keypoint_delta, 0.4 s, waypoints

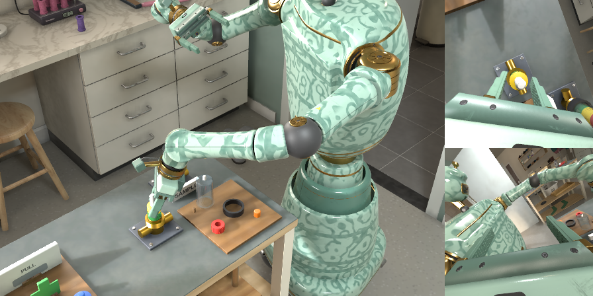R -39 778 1531, 67 7 -74, -70 40 -59, 110. L -184 1049 1116, -39 92 -3, -8 -1 100, 48. Camera 1141, 0 61 79, 100 1 0

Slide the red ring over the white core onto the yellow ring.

R500500500 L573488507496500493504500494
